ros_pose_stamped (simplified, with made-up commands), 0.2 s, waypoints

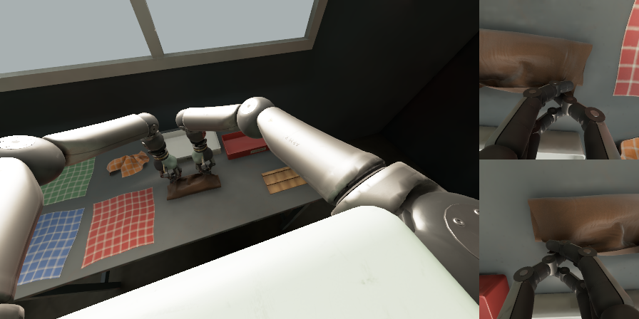R 583 0 864, -13 0 -99, -1 100 0, 0, tips 0 -1 142, 23 -10 140, 0 14 149, -23 -12 140. L 588 160 868, -13 0 -99, 0 100 0, 0, tips 0 2 143, 23 12 140, 0 -13 149, -23 11 140. Base. Head -18 54. Camera 126 -22 1545, 56 -18 -81, -31 -95 0
right_pose: {position: {x: 0.5835, y: -0.0001, z: 0.8644}, orientation: {x: 0.003, y: -0.998, z: -0.001, w: 0.067}}
right_gripper: {position: 0.0000}
right_thumb: {thumb_x: 0.0000, thumb_y: -0.0007, thumb_z: 0.1416}
right_index: {index_x: 0.0230, index_y: -0.0097, index_z: 0.1400}
right_middle: {middle_x: 0.0000, middle_y: 0.0137, middle_z: 0.1493}
right_ring: {ring_x: -0.0230, ring_y: -0.0122, ring_z: 0.1399}
left_pose: {position: {x: 0.5882, y: 0.1601, z: 0.8681}, orientation: {x: 0.001, y: -0.998, z: 0.001, w: 0.064}}
left_gripper: {position: 0.0000}
left_thumb: {thumb_x: 0.0000, thumb_y: 0.0020, thumb_z: 0.1425}
left_index: {index_x: 0.0230, index_y: 0.0117, index_z: 0.1399}
left_middle: {middle_x: 0.0000, middle_y: -0.0128, middle_z: 0.1490}
left_ring: {ring_x: -0.0230, ring_y: 0.0106, ring_z: 0.1400}
base: {forward: 0.0000, left: 0.0000, turn_left: 0.000}
head: {pan: -0.315, tilt: 0.941}

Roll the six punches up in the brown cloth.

right_pose: {position: {x: 0.5877, y: 0.0002, z: 0.8594}, orientation: {x: 0.003, y: -0.998, z: -0.001, w: 0.066}}
right_gripper: {position: 0.0004}
right_thumb: {thumb_x: 0.0000, thumb_y: 0.0161, thumb_z: 0.1305}
right_index: {index_x: 0.0230, index_y: -0.0097, index_z: 0.1399}
right_middle: {middle_x: 0.0000, middle_y: -0.0096, middle_z: 0.1394}
right_ring: {ring_x: -0.0230, ring_y: -0.0131, ring_z: 0.1397}
left_pose: {position: {x: 0.5934, y: 0.1602, z: 0.8628}, orientation: {x: 0.001, y: -0.998, z: 0.000, w: 0.062}}
left_gripper: {position: 0.0001}
left_thumb: {thumb_x: 0.0000, thumb_y: -0.0175, thumb_z: 0.1293}
left_index: {index_x: 0.0230, index_y: 0.0127, index_z: 0.1394}
left_middle: {middle_x: 0.0000, middle_y: 0.0098, middle_z: 0.1396}
left_ring: {ring_x: -0.0230, ring_y: 0.0109, ring_z: 0.1398}
base: {forward: 0.0000, left: 0.0001, turn_left: 0.000}
